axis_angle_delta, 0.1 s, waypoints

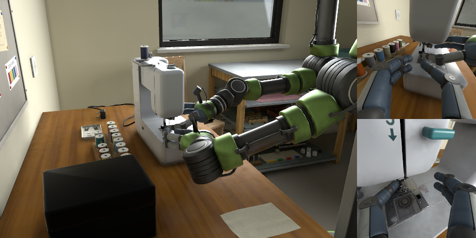R 595 -173 106, 92 -25 -31, -20 -96 18, 74, tips 0 -47 146, 12 44 147, -12 44 147. L 603 -59 106, 42 -90 -11, -91 -42 0, 16, tips 0 17 145, 12 -16 146, -12 -16 146. Base. Camera 721 726 433, -16 -93 -34, -99 17 0

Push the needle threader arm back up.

right position: 0.2 0.0 -0.1; rotation: 0.22 0.41 0.89 0.8; gripper: 7.2; thumb: 0.0 0.2 -0.1; middle: 0.0 0.0 0.0
left position: 0.0 0.0 0.0; rotation: 0.19 -0.23 0.96 0.9; gripper: 1.6; thumb: 0.0 0.0 0.0; index: 0.0 0.0 0.0; middle: 0.0 0.0 0.0
base: 0.0 0.0 0.0
